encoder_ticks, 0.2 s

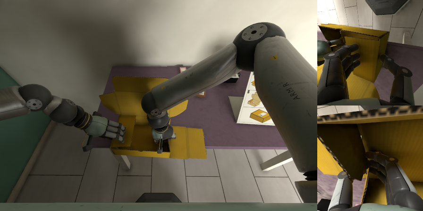R joints 99 1 -125 106 -64 -5 106, 422 -29 18, 10 -14 -98, 5 99 -14, 0, tips 0 -7 141, 23 -2 142, 0 5 144, -23 2 144. L joints 86 70 -104 128 -51 2 50, 399 186 94, 5 -49 -87, 10 87 -48, 48, tips 0 34 145, 23 -35 147, 0 -32 146, -23 -33 147. Torso joints 720. Base. Head 0 52. Camera 128 3 660, 61 0 -79, 0 -100 0
3170,2054,627,3257,1324,1994,3250,0,0,-7,141,23,-2,142,0,5,144,-23,2,144,3031,2848,859,3508,1470,2073,2613,48,0,34,145,23,-35,147,0,-32,146,-23,-33,147,720,0,0,2048,2048,2640

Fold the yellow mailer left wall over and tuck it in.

3162,2053,620,3254,1328,1986,3251,0,0,9,132,23,-7,140,0,-5,140,-23,-5,141,3048,2780,859,3524,1397,1996,2694,48,0,34,145,23,-34,147,0,-32,146,-23,-33,147,719,0,0,2048,2048,2640
